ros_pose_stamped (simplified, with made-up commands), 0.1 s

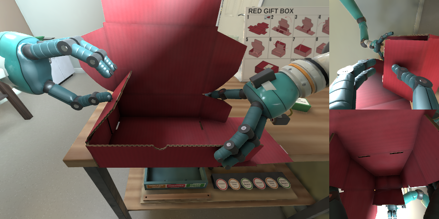R 399 -117 60, 11 77 -63, -99 14 1, 126, tips 0 -95 132, 12 92 134, -12 92 135. L 404 82 156, -3 -96 -28, 2 27 -96, 35, tips 0 26 145, 12 -26 147, -12 -26 147. Base. Head -4 37. Camera 194 -6 254, 80 -6 -60, -7 -100 0
right_pose: {position: {x: 0.3988, y: -0.1169, z: 0.0603}, orientation: {x: -0.592, y: 0.683, z: 0.282, w: 0.322}}
right_gripper: {position: 0.1261}
right_thumb: {thumb_x: 0.0000, thumb_y: -0.0948, thumb_z: 0.1315}
right_index: {index_x: 0.0115, index_y: 0.0925, index_z: 0.1342}
right_middle: {middle_x: -0.0115, middle_y: 0.0917, middle_z: 0.1354}
left_pose: {position: {x: 0.4036, y: 0.0820, z: 0.1560}, orientation: {x: -0.015, y: -0.798, z: 0.602, w: 0.006}}
left_gripper: {position: 0.0345}
left_thumb: {thumb_x: 0.0000, thumb_y: 0.0256, thumb_z: 0.1449}
left_index: {index_x: 0.0115, index_y: -0.0260, index_z: 0.1470}
left_middle: {middle_x: -0.0115, middle_y: -0.0260, middle_z: 0.1470}
base: {forward: 0.0000, left: 0.0000, turn_left: 0.000}
head: {pan: -0.070, tilt: 0.646}

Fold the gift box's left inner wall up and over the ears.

right_pose: {position: {x: 0.3983, y: -0.1161, z: 0.0576}, orientation: {x: -0.590, y: 0.683, z: 0.286, w: 0.321}}
right_thumb: {thumb_x: 0.0000, thumb_y: -0.0925, thumb_z: 0.1331}
right_index: {index_x: 0.0115, index_y: 0.0913, index_z: 0.1351}
right_middle: {middle_x: -0.0115, middle_y: 0.0920, middle_z: 0.1354}
left_pose: {position: {x: 0.4058, y: 0.0912, z: 0.1461}, orientation: {x: -0.014, y: -0.797, z: 0.604, w: 0.007}}
left_gripper: {position: 0.0374}
left_thumb: {thumb_x: 0.0000, thumb_y: 0.0286, thumb_z: 0.1459}
left_index: {index_x: 0.0115, index_y: -0.0259, index_z: 0.1471}
left_middle: {middle_x: -0.0115, middle_y: -0.0258, middle_z: 0.1472}
base: {forward: 0.0002, left: 0.0001, turn_left: 0.000}
